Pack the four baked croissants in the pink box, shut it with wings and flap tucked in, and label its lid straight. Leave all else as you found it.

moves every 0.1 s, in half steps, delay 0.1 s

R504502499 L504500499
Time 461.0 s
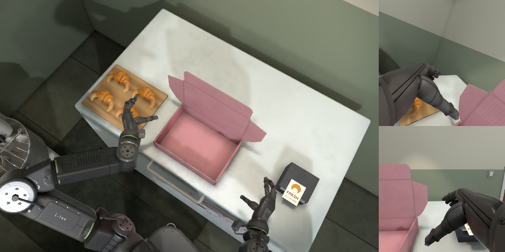C568 R555743292480562576577462552081t513490603i518589604m503590605r489590602l476588586e597733190 L463725357557545569574508433081t513510603i518411604m503411605r489410602l476412586e391691281

R504498499 L504496499
R504490499e498486511 L504488501e495492495
R502476502e498472511 L504476501e495478497
R502462502e498456511 L504462501e495462497
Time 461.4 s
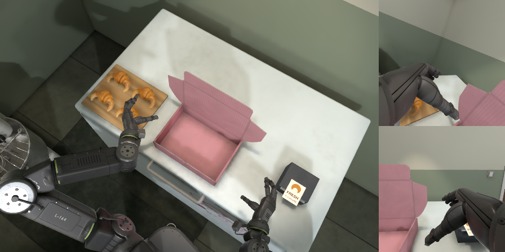C568 R555741292480562576577462551081t513490603i518589604m503590605r489590602l476588586e597732190 L463723357557545569574508433081t513510603i518411604m503411605r489410602l476412586e391690281

R504450499e498446511 L504448499e494454493
R504438499e498438509 L504436499e495448489
R504440499e498440509 L504438499e496448491
R504442499e498440511 L506440499e494448493
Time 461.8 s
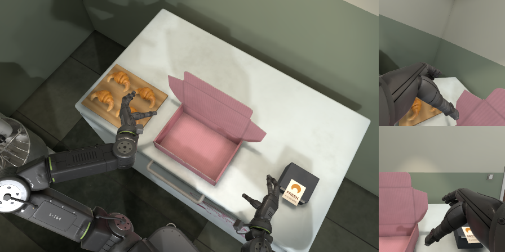C568 R555732292480562576577462551081t513490603i518589604m503590605r489590602l476588586e597724190 L463714357557544569574508433081t513510603i518411604m503411605r489410602l476412586e391683281

R504448501e498444511 L506446501e495450495
R504452501e498446511 L506450501e495452497
R504452501e498446511 L504452501e495454495
R504450499e498446511 L504450499e493454495
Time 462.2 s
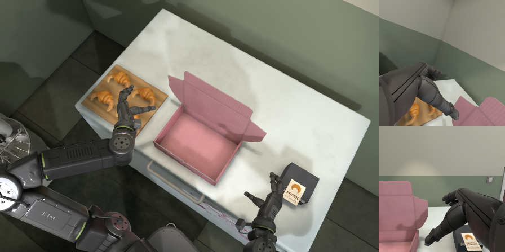C568 R555723293480562576577462552081t513490603i518589604m503590605r489590602l476588586e597715190 L463705357557544569574508433081t513510603i518411604m503411605r489410602l476412586e391673280

R504448499e498444511 L504448499e493452495
R504446499e498442511 L504446499e495450495
R504450499e498442511 L504448501e495450495
R504450499e498444511 L506448501e495450495
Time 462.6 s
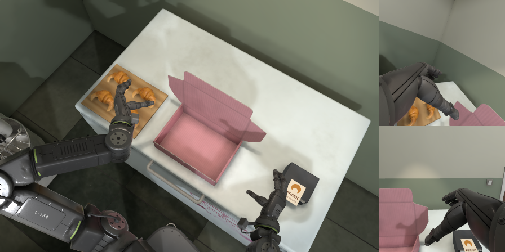C568 R555713292480562576577462552081t513490603i518589604m503590605r489590602l476588586e597705190 L463695357557544569574508433081t513510603i518411604m503411605r489410602l476412586e391664280

R504452499e498446511 L506448501e495452495
R504452501e499446513 L506450499e495454495
R504452501e499446513 L504450499e492454493
R504456501e499448513 L504456499e493454497
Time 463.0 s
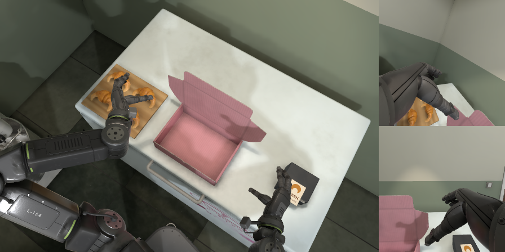C568 R555705292480562576577462552081t513490603i518589604m503590605r489590602l476588586e597696190 L463687357557545569574508433081t513510603i518411604m503411605r489410602l476412586e391655280

R502466500e499454513 L504464501e494458501
R504480499 L506480501e494474501
L506490501
hold
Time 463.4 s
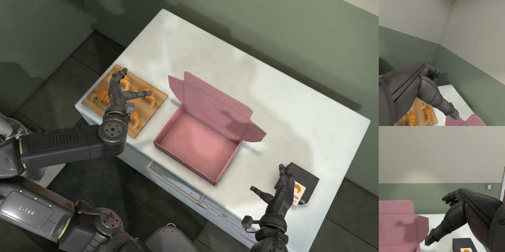C568 R555699292480562576577462552081t513490603i518589604m503590605r489590602l476588586e597689190 L463681357557544569574508433081t513510603i518411604m503411605r489410602l476412586e391647281

hold
hold
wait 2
B499504502
B496513507
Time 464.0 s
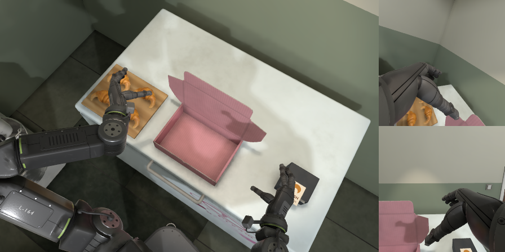C568 R555699292480562576577462552081t513490603i518589604m503590605r489590602l476588586e597689190 L463681357557544569574508433081t513510603i518411604m503411605r489410602l476412586e391647281

B492525514
B488537521
B485547526
B482553530
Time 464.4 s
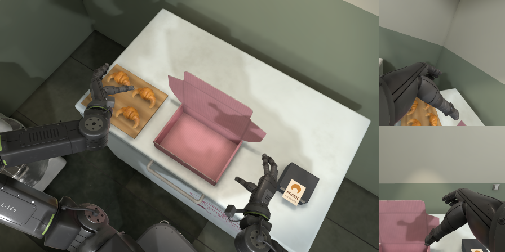C568 R541699302476561575574462555081t513490603i518589604m503590605r489590602l476588586e589688199 L445680361554544572577508437081t513510603i518411604m503411605r489410602l476412586e380647283

B480556531
B481556532
L492496492 B483554530
B485548527
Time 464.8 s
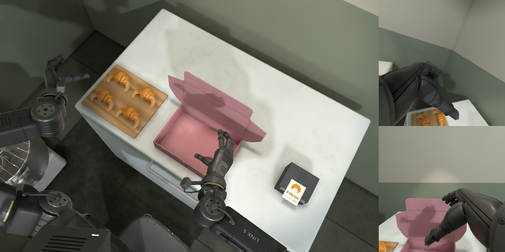C568 R511699318469562573569462561081t513490603i518589604m503590605r489590602l476588586e568688220 L411681370547545576582508444081t513510603i518411604m503411605r489410602l476412586e352647284

B487539523
B491528516
B496515509
hold
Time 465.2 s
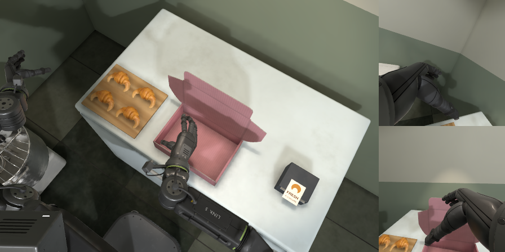C568 R489699328466562571565462565081t513490603i518589604m503590605r489590602l476588586e551688234 L386681373543545578585507449081t513510603i518411604m503411605r489410602l476412586e331647284

hold
R503500497
hold
hold
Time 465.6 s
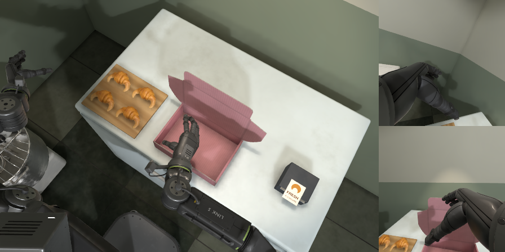C568 R491699327465561571565462565081t513490603i518589604m503590605r489590602l476588586e550688235 L388681373543545579586508449081t513510603i518411604m503411605r489410602l476412586e330647284

hold
hold
hold
hold
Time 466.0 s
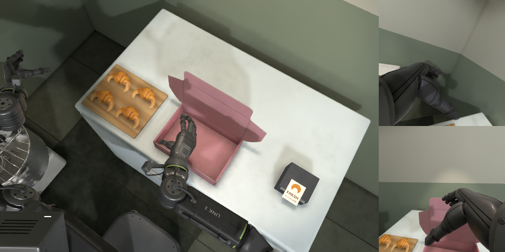C568 R489699328465562571565462565081t513490603i518589604m503590605r489590602l476588586e550688236 L386681373543545579586508449081t513510603i518411604m503411605r489410602l476412586e330647283

L503502497500500498500
L512514497494504489500
L528536496482510475500e496512519
L556562492466516456500e493520532
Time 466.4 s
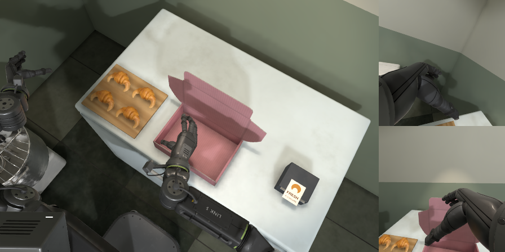C568 R489699328465562571565462565081t513490603i518589604m503590605r489590602l476588586e550688236 L388682373545545577585504448081t513510603i518411604m503411605r489410602l476412586e330648284

L584584483451520437500e492530549
L614594469436524414500e489544560
L641592451421524394500e487558570
L660574434407522373500e488572576
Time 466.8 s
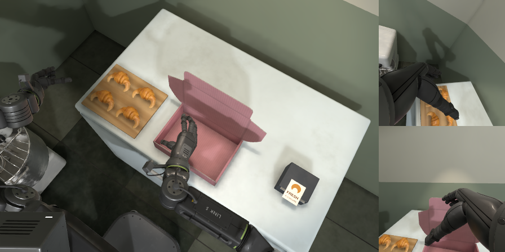C568 R489699328465562571565462565081t513490603i518589604m503590605r489590602l476588586e550688236 L404697369570542557571456445081t513510603i518411604m503410605r489410602l476412586e328652291

L671542421393514358500e492586584
L667500422380504344500e496600585
L650458438365492335500e502614584
L617426474354480331500e509626578
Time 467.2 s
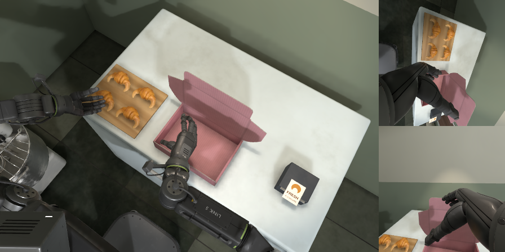C568 R489699328465562571565462565081t513490603i518589604m503590605r489590602l476588586e550688236 L429703358592506538514403482081t513510603i518411604m503410605r489410602l476412586e327666305

L578416518343468334500
L535432564336458340500
L498474601330450349500
L470528623329442364500e530658534
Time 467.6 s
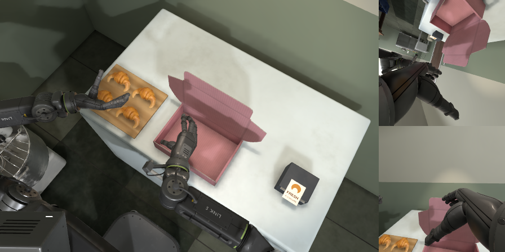C568 R489699328465562571565462565081t513490603i518589604m503590605r489590602l476588586e550688236 L444688362561471574421470553081t513510603i518411604m503410605r489410602l476412586e328686317

L455588622331438382500e535648521
L450638599337438401500e541636507
L457670565345440419500e538622498
L467682528359446435500e539608491
